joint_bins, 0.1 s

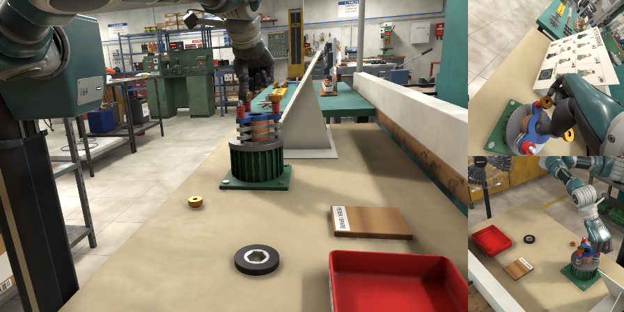R joints 106 45 -100 111 110 -52 -15, 475 -14 169, -1 -1 -100, 25 97 -1, 21, tips 17 22 107, 17 72 107, 6 44 74, -10 40 65, -22 39 59. Torso joints 610. Base. Camera 484 -772 264, -6 96 -28, 100 5 -7

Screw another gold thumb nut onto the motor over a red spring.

120 119 137 112 145 105 83 55 128 128 128 128 128 128 128 128 128 128 128 128 128 128 128 128 128 128 128
